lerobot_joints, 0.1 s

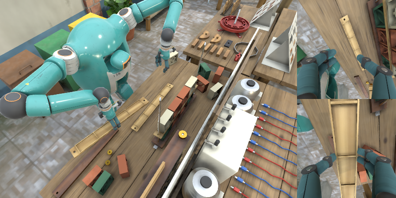R joints 92 90 -95 140 -94 69 -99, 299 -278 232, 3 -1 -100, 98 -21 3, 48, tips 0 -33 145, 12 33 147, -12 32 147. L joints 105 78 -98 133 -77 68 44, 309 202 274, -7 -6 -100, 89 -45 -3, 51, tips 0 35 145, 12 -33 147, -12 -33 146. Torso joints 486. Base. Camera 741 -529 1049, -36 48 -80, 82 58 -3
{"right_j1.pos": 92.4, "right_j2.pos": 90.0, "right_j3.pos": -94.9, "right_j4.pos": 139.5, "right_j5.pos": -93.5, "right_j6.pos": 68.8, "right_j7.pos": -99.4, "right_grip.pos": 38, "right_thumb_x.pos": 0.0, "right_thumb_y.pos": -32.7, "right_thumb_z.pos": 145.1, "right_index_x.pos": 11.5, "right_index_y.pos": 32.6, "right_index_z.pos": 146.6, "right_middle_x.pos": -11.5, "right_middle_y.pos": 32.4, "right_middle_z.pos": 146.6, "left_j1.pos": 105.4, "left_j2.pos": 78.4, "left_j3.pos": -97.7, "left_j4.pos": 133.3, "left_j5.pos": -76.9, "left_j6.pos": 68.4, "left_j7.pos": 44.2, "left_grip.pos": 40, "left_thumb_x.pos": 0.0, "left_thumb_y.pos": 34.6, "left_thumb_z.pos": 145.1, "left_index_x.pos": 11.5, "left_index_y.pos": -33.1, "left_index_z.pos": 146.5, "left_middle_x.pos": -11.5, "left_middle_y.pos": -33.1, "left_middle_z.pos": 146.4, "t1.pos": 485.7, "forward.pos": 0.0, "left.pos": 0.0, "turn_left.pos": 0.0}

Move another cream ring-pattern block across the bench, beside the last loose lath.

{"right_j1.pos": 92.3, "right_j2.pos": 90.1, "right_j3.pos": -94.9, "right_j4.pos": 139.4, "right_j5.pos": -93.4, "right_j6.pos": 68.8, "right_j7.pos": -99.6, "right_grip.pos": 27, "right_thumb_x.pos": 0.0, "right_thumb_y.pos": -10.7, "right_thumb_z.pos": 139.1, "right_index_x.pos": 11.5, "right_index_y.pos": 13.9, "right_index_z.pos": 142.6, "right_middle_x.pos": -11.5, "right_middle_y.pos": 13.7, "right_middle_z.pos": 141.7, "left_j1.pos": 105.4, "left_j2.pos": 78.2, "left_j3.pos": -97.7, "left_j4.pos": 133.3, "left_j5.pos": -76.9, "left_j6.pos": 68.4, "left_j7.pos": 44.3, "left_grip.pos": 40, "left_thumb_x.pos": 0.0, "left_thumb_y.pos": 34.1, "left_thumb_z.pos": 145.2, "left_index_x.pos": 11.5, "left_index_y.pos": -33.0, "left_index_z.pos": 146.6, "left_middle_x.pos": -11.5, "left_middle_y.pos": -33.0, "left_middle_z.pos": 146.5, "t1.pos": 485.7, "forward.pos": 3.3, "left.pos": 32.3, "turn_left.pos": -2.9}
